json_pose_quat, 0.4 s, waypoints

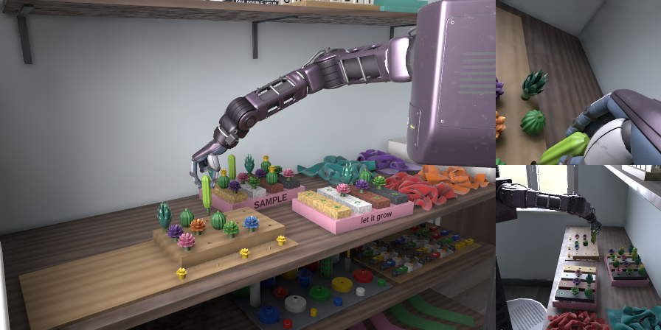R 570 -245 919, 0 1 -100, 100 4 0, 17, tips 13 23 104, 20 52 105, 5 53 105, -8 34 48, -18 34 43. Base. Camera 198 674 1227, 26 -93 -26, -96 -27 -2
{"arm": {"position": [0.570, -0.245, 0.919], "rotation": [0.003, -0.692, -0.722, -0.001], "gripper": 0.017, "thumb": [0.013, 0.023, 0.104], "index": [0.020, 0.052, 0.105], "middle": [0.005, 0.053, 0.105], "ring": [-0.008, 0.034, 0.048], "little": [-0.018, 0.034, 0.043]}, "base": [0.000, 0.000, 0.000]}

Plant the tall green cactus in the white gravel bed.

{"arm": {"position": [0.508, -0.300, 0.951], "rotation": [0.003, -0.696, -0.718, -0.001], "gripper": 0.002, "thumb": [0.015, 0.039, 0.099], "index": [0.019, 0.044, 0.103], "middle": [0.005, 0.046, 0.102], "little": [-0.018, 0.035, 0.043]}}
